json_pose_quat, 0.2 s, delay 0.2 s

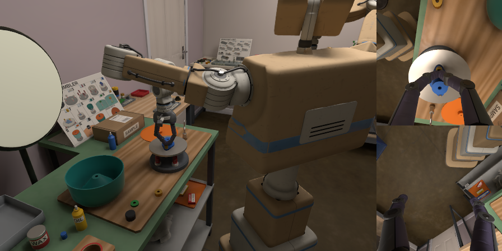R 318 -350 1156, 0 0 -100, 0 100 0, 126, tips 0 -74 146, 0 74 147. L 304 357 988, 0 1 -100, 46 89 1, 0, tips 0 5 145, 0 -5 146. Base. Camera -538 577 1495, 84 -32 -45, -36 -93 -1
{"right": {"position": [0.318, -0.350, 1.156], "rotation": [0.002, 0.000, -1.000, 0.000], "gripper": 0.126, "thumb": [0.000, -0.074, 0.146], "index": [0.000, 0.074, 0.147]}, "left": {"position": [0.304, 0.357, 0.988], "rotation": [0.000, -0.237, -0.972, -0.004], "gripper": 0.000, "thumb": [0.000, 0.005, 0.145], "index": [0.000, -0.005, 0.146]}, "base": [0.000, 0.000, 0.000]}

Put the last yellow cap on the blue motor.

{"right": {"position": [0.316, -0.350, 1.156], "rotation": [0.001, -0.001, -1.000, -0.001]}, "left": {"position": [0.321, 0.407, 1.011], "rotation": [0.005, -0.244, -0.970, -0.005], "gripper": 0.023, "thumb": [0.000, 0.021, 0.146], "index": [0.000, -0.019, 0.147]}}
